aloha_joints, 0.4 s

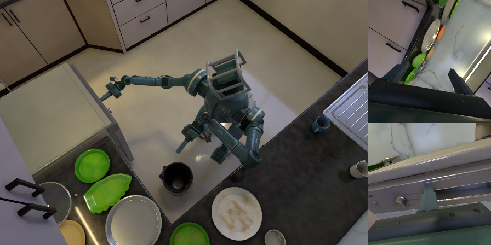R joints 7 48 36 84 79 -41 143, 525 -638 782, 99 -9 -8, -9 -100 0, 0. L joints 119 24 -78 110 52 -96 3, 503 45 1017, 94 1 -33, 32 23 92, 98. Torso joints 98. Base. Camera 777 324 2158, -32 -29 -90, -67 75 0
[2.077, 0.416, -1.367, 1.923, 0.913, -1.683, 0.058, 0.89, 0.127, 0.829, 0.623, 1.469, 1.377, -0.717, 2.490, 0.00, 0.098, 0.000, 0.000, 0.000]

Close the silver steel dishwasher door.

[2.077, 0.416, -1.367, 1.923, 0.913, -1.683, 0.058, 0.89, 0.234, 0.839, 0.537, 1.373, 1.412, -0.679, 2.425, 0.00, 0.098, 0.000, 0.000, 0.000]
